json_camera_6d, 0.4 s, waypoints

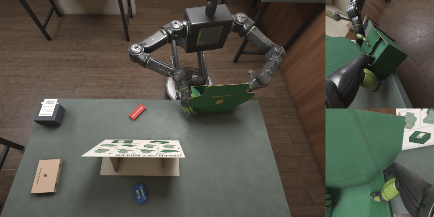R 209 -10 1060, 71 42 56, -30 91 -30, 61, tips 18 8 125, 20 83 125, 5 84 125, -13 104 122, -28 79 109. L 429 -45 1105, -13 71 69, 99 7 11, 46, tips 15 -22 125, 21 -85 126, 4 -80 125, -13 -75 122, -28 -70 109. Base. Camera 1763, 1 -46 -89
{"right": {"position": [0.209, -0.010, 1.060], "rotation": [0.636, -0.048, -0.770, -0.298, 0.905, -0.303], "gripper": 0.061, "thumb": [0.018, 0.008, 0.125], "index": [0.020, 0.083, 0.125], "middle": [0.005, 0.084, 0.125], "ring": [-0.013, 0.104, 0.122], "little": [-0.028, 0.079, 0.109]}, "left": {"position": [0.429, -0.045, 1.105], "rotation": [-0.034, -0.702, 0.712, 0.992, 0.066, 0.112], "gripper": 0.046, "thumb": [0.015, -0.022, 0.125], "index": [0.021, -0.085, 0.126], "middle": [0.004, -0.080, 0.125], "ring": [-0.013, -0.075, 0.122], "little": [-0.028, -0.070, 0.109]}, "base": [0.000, 0.000, 0.000]}

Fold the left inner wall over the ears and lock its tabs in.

{"right": {"position": [0.209, -0.008, 1.062], "rotation": [0.644, -0.048, -0.763, -0.295, 0.905, -0.306], "gripper": 0.045, "thumb": [0.015, 0.010, 0.125], "index": [0.021, 0.083, 0.125], "middle": [0.004, 0.081, 0.125], "ring": [-0.012, 0.104, 0.122], "little": [-0.027, 0.079, 0.109]}, "left": {"position": [0.434, -0.045, 1.106], "rotation": [-0.034, -0.705, 0.708, 0.993, 0.053, 0.101], "gripper": 0.020, "thumb": [0.017, -0.044, 0.119], "index": [0.021, -0.073, 0.125], "middle": [0.004, -0.074, 0.124], "ring": [-0.013, -0.077, 0.122], "little": [-0.028, -0.079, 0.109]}, "base": [0.000, 0.000, 0.000]}
